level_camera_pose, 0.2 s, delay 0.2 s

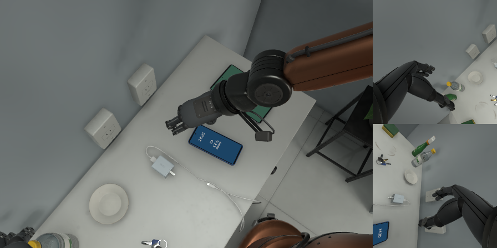R 18 591 229, -12 98 17, -96 -7 -29, 62, tips 13 2 105, 20 77 106, 5 77 105, -9 34 56. L -143 369 -25, 0 100 0, 81 0 -59, 81, tips 13 10 103, 18 -89 104, 3 -89 105, -11 -90 102. Camera 865, 1 93 36, 100 -1 0
R504648307488598517404493471062t500500500i500500500m500500500r500500500 L464592244500600500581500441081t500500500i500500500m500500500r500500500

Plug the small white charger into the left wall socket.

R497665304481596519416495446062i500499500
